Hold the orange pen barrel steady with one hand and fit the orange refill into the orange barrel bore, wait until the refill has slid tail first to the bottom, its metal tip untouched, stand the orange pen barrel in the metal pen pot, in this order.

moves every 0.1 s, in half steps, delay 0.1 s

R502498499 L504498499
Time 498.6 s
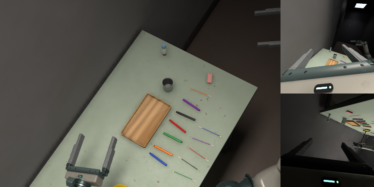C564 R574910515400507501499512401128e672973473 L419890398526507596592467477128e461901274

R492504495506500498500 L510492505496500500500
R475512490516500492500 L520482514490502495500
R456522481529498487500 L535476523479502491500
R441530474541496480500 L550476530469504486500
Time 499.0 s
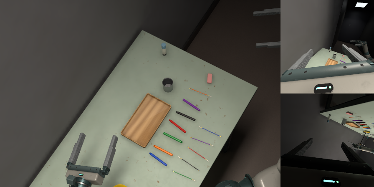C564 R572911514400509502500516401128e671973473 L421889399527509596591466478128e461900274

R432534468553494475500 L562484534459504482500
R428536464561492470500 L573496534451504478500
R428534459567488468500 L578512530445502479500
R430534456568486465500 L580526525442498477500
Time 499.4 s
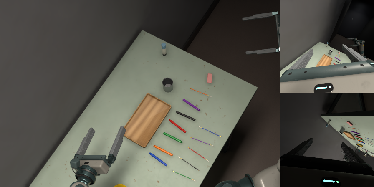C564 R561917509402522503507543410128e668970475 L430887404530528591587453485128e464885278

R434532457568482465500 L580538518440496478500
R438530455567478463500 L578546513438494479500e536402555
R443528458565476462500 L576554507438492479500e525426553
R445528457563474463500 L572560504437490481500e512444549
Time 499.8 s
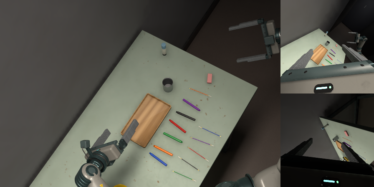C564 R550922503408539505526569432128e663962479 L442893407533552579581441505128e471866286

R447526456561470464500 L571566500438488483500e509452550
R449526456561468464500 L570570499437486486500e505454552
R452526459558464462500 L569574497437484488500e502458555
R454526458558462461500 L568578493436482490460e498460561
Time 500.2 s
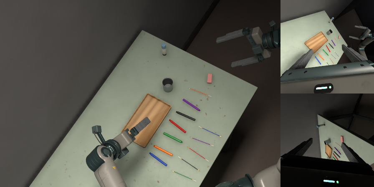C564 R541927496417555507549579463128e656953482 L453904408534573560574440530128e473858294

R456526457556460461500 L565582492438480494460e495464564
R457524456554458462460 L565584490438478496460e493466569
R459526456549454462460 L564588488439478498460e488468575
R460526458548452462460 L561592487440476500460e483470584
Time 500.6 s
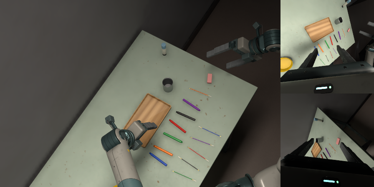C564 R534931490428569508569572500102e647942484 L463917407532588536567452557070e473851303

R462528457545450461460 L559594486441476503479e479476590
R463528459545448461460 L554596485444476505500e472484594
R464528458542446460485 L550592485447478508500e466494595
R464528458538446460500 L544590485452480508500e461504594
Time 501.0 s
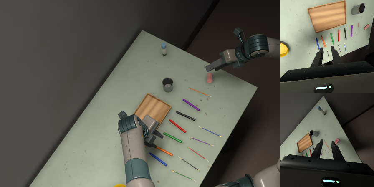C564 R526937483444582509578549540034e633930484 L472934405527596507558478579034e470847319

R467532459536444460500 L538584487458482508500e459512587
R469534458532442460500 L532578488466484507500e457518579
R472538461530442461500 L524568491477488507500e454528559
R475538463525444465500e436452478 L518558495e450540537
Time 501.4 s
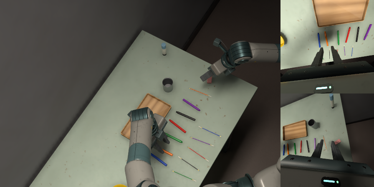C564 R521942477460591510568522570034e621922481 L477947403523597489551498586034e464849332

R479540467522450468500e446454478 L512546498e451546519
R483538472517454472500 L508536499e456544508
R487540477512464476500 L506524498500500500500e468534506
R488544481508472482500
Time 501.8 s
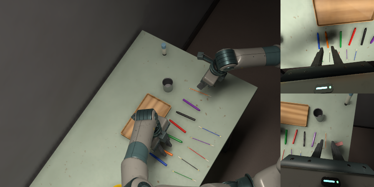C564 R518948473472595511552506585034e615916478 L478953403522597487550500587034e458854333

R493544488506482489500
R496540491
R500528494
R500516496
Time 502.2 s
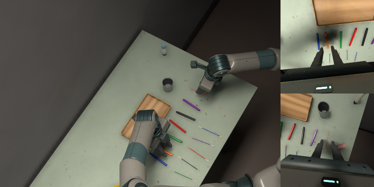C564 R516955471477597511543500590034e611917477 L479954403522597487550500587034e456856333

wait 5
L504498499
R504496499 L504496499
hold
hold
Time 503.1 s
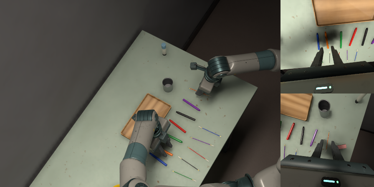C564 R516956471477597511543500590034e611918477 L479954403522597487550500587034e456856333

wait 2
R504500499
R504504500
R504510500500502500500
R503512501498502501488
R503514501
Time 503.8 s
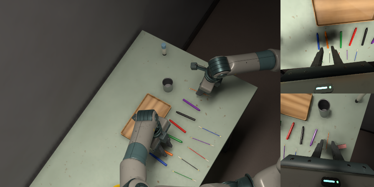C564 R516957471477597511543500590034e611919477 L479954403522597487550500587034e456856333

R503512501
R503512501500502500500
R504512499
R504514499
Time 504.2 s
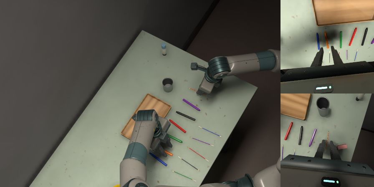C564 R517959471477597511544500590022e612921477 L479954403522597487550500587034e456856333

R504514499
R503514501
R502512499
R502512499
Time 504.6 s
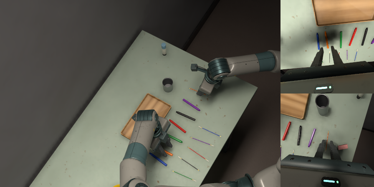C564 R517962471477597511545500590022e612922478 L479954403522597487550500587034e456856333

R501512497
R502514499
R502514499
R502510499
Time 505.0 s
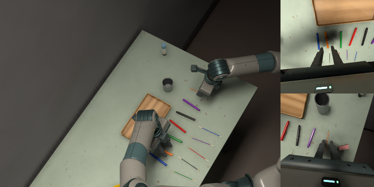C564 R517964471477597511544500590022e612923478 L479954403522597487550500587034e456856333

R502498499
hold
hold
hold
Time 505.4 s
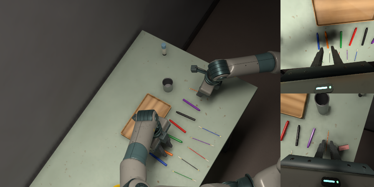C564 R517964471477597511544500590022e612923478 L479954403522597487550500587034e456856333

hold
hold
R502498499500500500478
hold
hold
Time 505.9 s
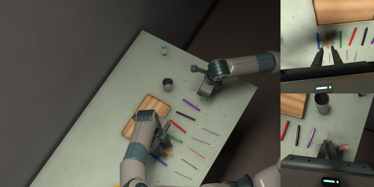C564 R517964472477597511545500590002e612923478 L479954403522597487550500587034e456856333

hold
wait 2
L504514499500500500490
L506532498
L508544499500502500500
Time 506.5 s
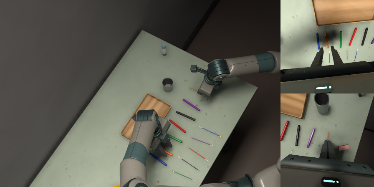C564 R517964471477597511545500590002e612923478 L479955403522597487550500587024e456856334

L508546499
L508538499
L504530499
L504518499
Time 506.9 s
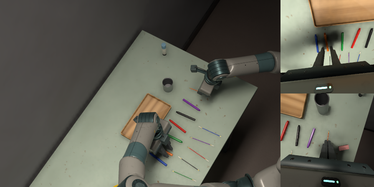C564 R517964471477597511544500590002e612923478 L480962403522597487551500586024e454858337

hold
hold
L502498499500500500476
hold
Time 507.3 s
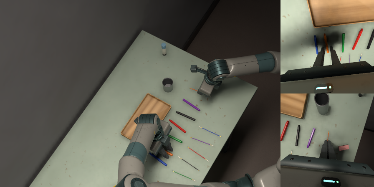C564 R517964471477597511544500590002e612923478 L480964403522597487551500586024e453859337

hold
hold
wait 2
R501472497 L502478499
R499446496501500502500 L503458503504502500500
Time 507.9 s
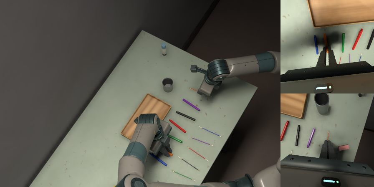C564 R517964471477597511545500590002e612923478 L480964403522597487551500586009e454859337

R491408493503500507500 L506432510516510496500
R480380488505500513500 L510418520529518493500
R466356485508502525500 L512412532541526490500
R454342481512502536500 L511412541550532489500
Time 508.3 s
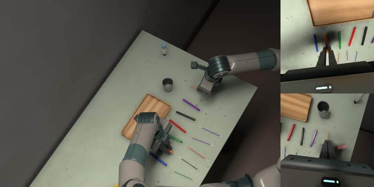C564 R515951471473596512544501590003e611913476 L480954405524597494555491583010e454860328

R445334479515502545500e500440489 L514416546555536492500
R439330476518502553500e503448490 L515420550557538493500
R434328474518502557500e500454489 L516426552559536497500
R429326472519500561500e500458489 L516430554559536498500
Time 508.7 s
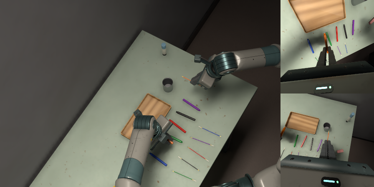C564 R506925468452586520545504589002e611904474 L482941412529594517568467565009e449872316

R426324469522500567500e496470491 L515432554561534502500
R425326467521500571500 L515432556562534506500
R426330464522500573500 L515434556564532510500
R428338464522500573500 L515434556564530512500
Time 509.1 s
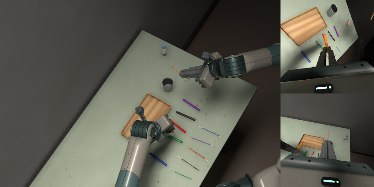C564 R495902464430566528544508589002e611900473 L484932420534586538578452541009e444882312

R437354464520500569500e476514492 L513436557563528514500
R445376468519498566500 L512436558564526516500
R457402472518498557500 L512436558561522519500
R467426476515498550500 L513438555559520520500
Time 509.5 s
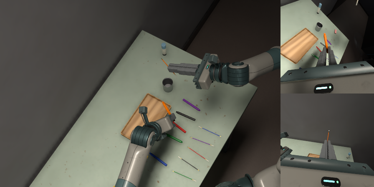C564 R484879459412533534540514591002e608899472 L485923429536572559585449511009e439896310

R479452480513500540500 L511440551555516521500
R491474482510500531500 L510442548550514519500
R498492488 L508446544546512519500
R503502490 L507450540539510517500
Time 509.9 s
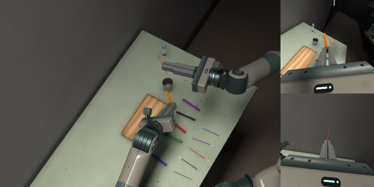C564 R480870456407509535536516592002e605905472 L487914437536555575590459488009e436906312

R506510493 L506454536531506514500
R506514493 L502458533523504510500
R507514495 L502466527
R505512496 L502472521e497486514
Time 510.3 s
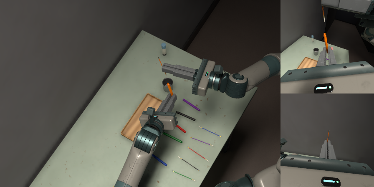C564 R480871455406505535535516592002e604909472 L487907443535544583592469477009e434911316

R505508496 L502480512e499484509
R505504496 Le498494507
hold
hold
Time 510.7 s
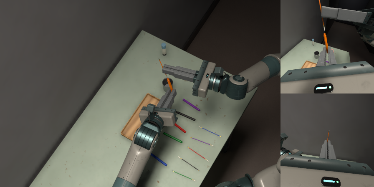C564 R480872454406505535535516592002e604910473 L487903446535542584593471476009e434908317

hold
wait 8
R503500501497500503500
R504500505493502505500
R505502509490504506500
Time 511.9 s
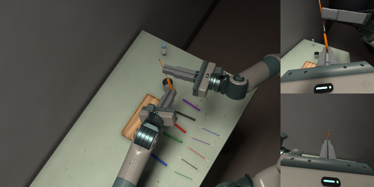C564 R480873454406505535535516592002e605910473 L487903446535542584593471476009e434908317

R506502510490504508500
R507504506491504505500
R505506502
hold
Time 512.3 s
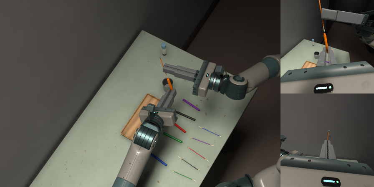C564 R481873456407504536536523591002e604913473 L487903446535542584593471476009e434908317

hold
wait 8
R503498497
R505500496
R505504496
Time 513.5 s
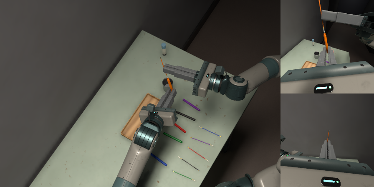C564 R481874456407504537537524590002e604914473 L487903446535542584593471476009e434908317

R505506496
R505508496
R504508494
R506508493
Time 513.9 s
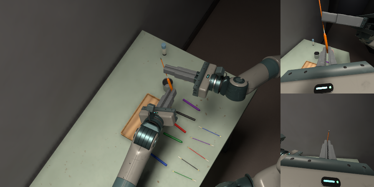C564 R481875455407504537537524590002e604915473 L487903446535542584593471476009e434908317

R506510493e493518498
R506510493e493518498
R506510493e496518500
R506510493e498514501
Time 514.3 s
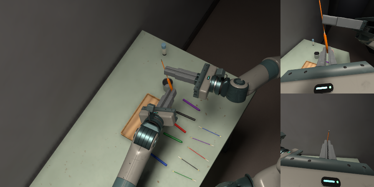C564 R482877455407504537537524590002e603917473 L487903446535542584593471476009e434908317

R506510493e501512502
R506510493
R506510493
R506510493
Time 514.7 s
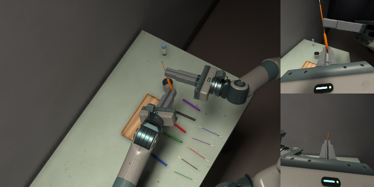C564 R482879454407504537536524590002e604918474 L487903446535542584593471476009e434908317

R506510493
R506510493
R505508496
hold
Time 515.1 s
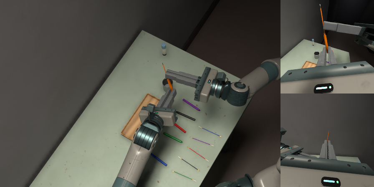C564 R482881453407504537537524590002e604919474 L487903446535542584592471475009e434908318

R503502497
hold
hold
R504498499
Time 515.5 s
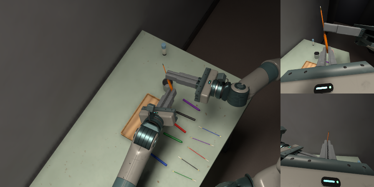C564 R483882453407504537537524590002e604920474 L487903446535542584593471476009e434908317

hold
hold
R504498499501500502524
hold
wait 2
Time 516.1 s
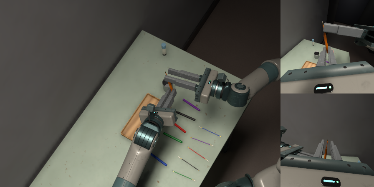C564 R483882453407503537536524590026e604920474 L487903446535542584593471476009e434908317

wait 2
R502498499499500498500
R501502497497498493500
R500510496494496485500
R502516493491494476500
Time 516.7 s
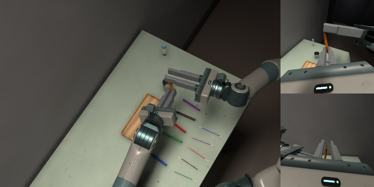C564 R483882453407505536537524590026e604919474 L487903446535542584593471476009e434908317

R502522493488492468500
R503526490485490461500
R503528490483488457500
R505526490483488457500
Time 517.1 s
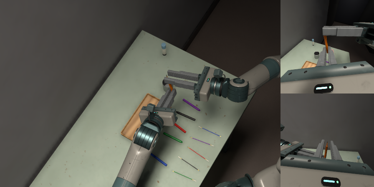C564 R482886452408523532537524590026e605911473 L487903446535542584593471476009e434908317

R506524489485490461500
R506520489487490466500
R506518489489492472500
R505514492491494478500
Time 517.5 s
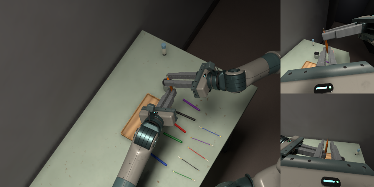C564 R483890451413544524537523590026e604903471 L487903446535542584593471476009e434908317

R504512494494496483500
hold
R503502497498498494500
hold
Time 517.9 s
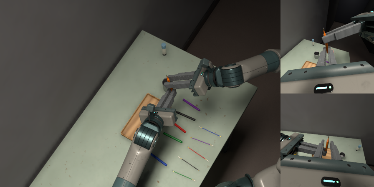C564 R483892450417552520536523590026e603901470 L487903446535542584593471476009e434908317

R504498499499500498474
hold
hold
hold
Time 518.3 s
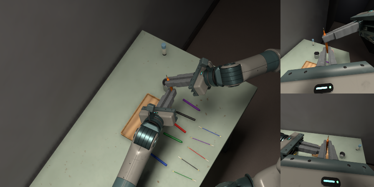C564 R483892450418553520536523590009e603901470 L487903446535542584592471475009e434908317

hold
hold
L502498499502500499523
hold
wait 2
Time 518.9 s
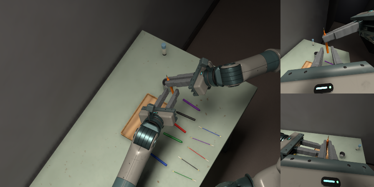C564 R483892450418553520537523590009e603901470 L487903446536541584592471475032e434909318

R505500507 L501494491
R509506524501500502500 L498490477
R512516547503500503500e517532517 L497480460e475606552
R513530572508502503500e526544524 L499472447e473630579
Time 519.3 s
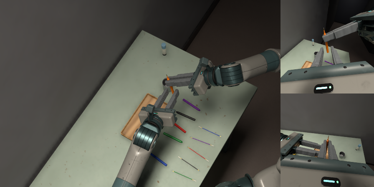C564 R483893452417553520537523590009e604902471 L487902444536541584592471475032e432916320

R505548590517502504500e530556527 L501466442e478608577
R495566603524504506500e530566527 L502464444e490566551
R485580600531506507500e522574524 L505466447e495528526
R476592587531506507500e513578516 L505470453e501512513
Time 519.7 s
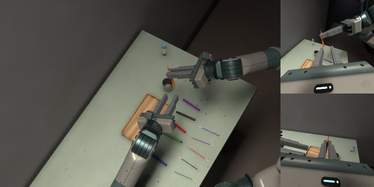C564 R483901466417549525537517591009e609912475 L486898436536541584592471475032e429929329

R473596568528506506500e504578511 L503478464e500504504
R473594551525504503500e500574506 L502486478e501502502
R479586534519504504500 Le501500502
R485576521
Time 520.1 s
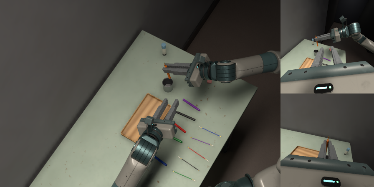C564 R480914476416543534539505592009e610921477 L487895431535541584592471475032e429930330

R492564512
R496552506503500501500
R501536502
R502520499
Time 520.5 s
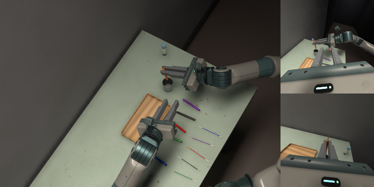C564 R477926480416540537540501592009e610930477 L487894431536541584592471475032e429930330

hold
hold
hold
hold
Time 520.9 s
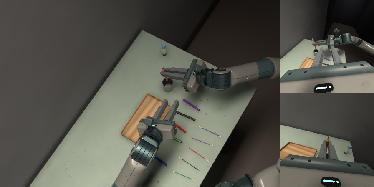C564 R477928480416540537540501592009e610931477 L487894431536541584592471475032e429930330

R504516499
R504536499
R504558500
R504568500
R504568500
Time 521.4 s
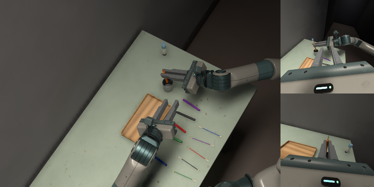C564 R477934480416540536540501592009e611936477 L487894431536541584592471475032e429930330

R504566499502500499500
R504552499
R503540497e500534496
R502522499
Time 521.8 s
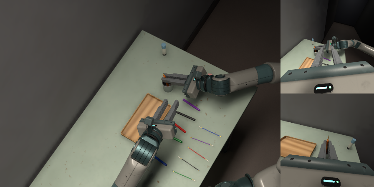C564 R478944480416540537540500592009e612942477 L487894431536541584592471475032e429930330

hold
R502502499
hold
hold
